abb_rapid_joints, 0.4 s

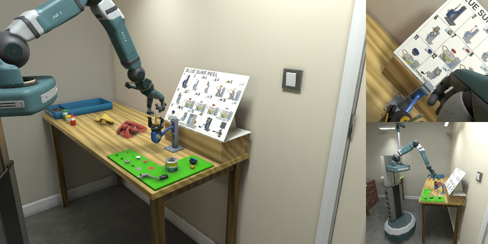R joints -33 50 105 -13 -1, 537 331 1009, 1 0 -100, 83 56 1, 17, tips 18 24 107, 17 69 107, 6 44 70. Torso joints 852. Base. Camera 419 -990 1391, 17 94 -30, 98 -18 0
MoveAbsJ [-33.3,50.1,105.4,-13.1,-0.5], vmax, fine, tool0;
g_MoveTo 17.5;
Set_thumb [17.6,24.0,106.8];
Set_index [17.2,69.4,107.4];
Set_middle [6.2,43.6,70.2];
Set_torso [851.7];
Set_base [0.0,0.0,0.0];

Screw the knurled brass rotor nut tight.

MoveAbsJ [-32.9,48.1,109.0,-26.2,-2.9], vmax, fine, tool0;
g_MoveTo 17.0;
Set_thumb [17.5,24.5,106.8];
Set_index [17.1,69.4,107.3];
Set_middle [6.1,43.5,74.0];
